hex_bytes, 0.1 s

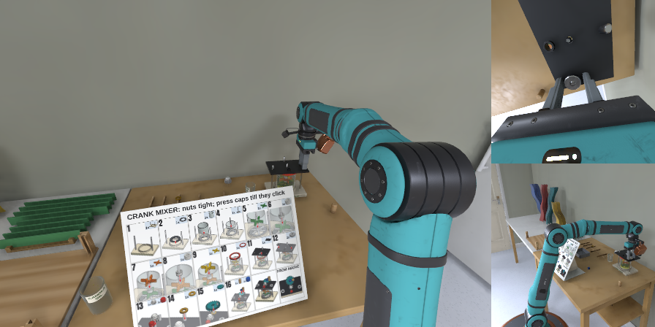R 244 449 841, 0 100 -1, -6 1 100, 37. Base. Camera 1393, 0 47 88, 100 1 0

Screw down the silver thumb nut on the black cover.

8037FB8017FE80256DAA7800800800
